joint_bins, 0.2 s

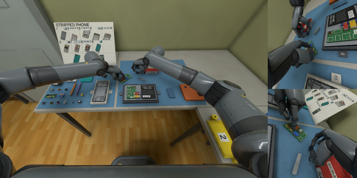R joints 59 35 -58 77 69 -50 -2, 689 -33 824, 1 3 -100, 65 76 3, 2, tips 17 33 108, 25 59 109, 6 45 64, -14 42 57. L joints 66 62 -78 104 78 -41 8, 602 118 827, -4 5 -100, -64 77 6, 0, tips 35 -77 95, 29 -110 121, 6 -40 65, -13 -38 59. Torso joints 589. Base. Head 0 52. Camera 126 0 1338, 62 0 -78, -1 -100 0

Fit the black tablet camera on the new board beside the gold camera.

128 135 132 141 140 119 116 0 128 128 128 128 128 128 128 128 128 128 128 128 128 128 128 128 128 128 128 0 128 128 128 128 128 128 128 128 128 128 128 128 128 128 128 128 128 128
